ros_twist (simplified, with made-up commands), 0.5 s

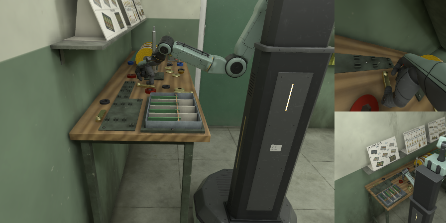R 202 591 20, 7 6 -100, 71 70 10, 24, tips 22 27 129, 22 86 131, 8 52 89, -14 48 80. Base. Camera -985 474 407, 90 -1 -43, 0 -100 2

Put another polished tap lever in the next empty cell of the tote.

twist: {linear: {x: -0.004, y: -0.002, z: 0.000}, angular: {x: 0.00, y: -0.01, z: 1.18}}
gripper: {position: 0.023}
thumb: {thumb_x: 0.000, thumb_y: 0.000, thumb_z: 0.000}
index: {index_x: 0.000, index_y: 0.000, index_z: 0.000}
middle: {middle_x: 0.000, middle_y: 0.000, middle_z: 0.000}
ring: {ring_x: 0.000, ring_y: 0.000, ring_z: 0.000}
cmd_vel: {linear: {x: 0.000, y: 0.000}, angular: {z: 0.000}}
